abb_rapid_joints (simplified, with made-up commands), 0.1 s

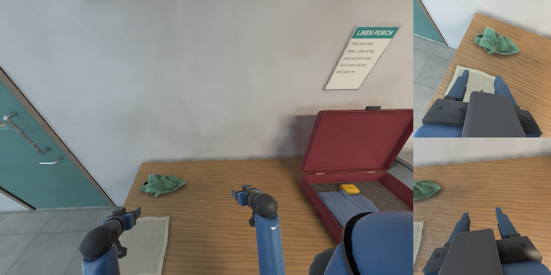R joints 11 -14 144 7 -88 -8, 442 -255 247, 67 0 -74, 0 -100 0, 60. L joints 9 -13 143 6 -87 -7, 448 253 245, 67 0 -74, 0 -100 0, 60. Torso joints 695. Base. Head -12 38. Camera 115 -15 875, 77 -16 -61, -21 -98 0
T_ROB_R: MoveAbsJ [10.6,-14.1,143.6,6.9,-88.1,-8.0], v10, fine, tool0;
T_ROB_R: g_MoveTo 59.8;
T_ROB_L: MoveAbsJ [9.1,-13.5,142.8,5.9,-87.4,-7.0], v10, fine, tool0;
T_ROB_L: g_MoveTo 59.5;
Set_torso [695.1];
Set_base [0.0,0.0,0.0];
Set_head [-11.9,37.9];

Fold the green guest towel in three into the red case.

T_ROB_R: MoveAbsJ [11.1,-14.1,143.6,7.3,-88.0,-8.3], v300, fine, tool0;
T_ROB_L: MoveAbsJ [8.7,-13.5,142.9,5.6,-87.4,-6.8], v300, fine, tool0;
Set_base [9.8,42.4,0.0];
Set_head [-11.8,37.9];
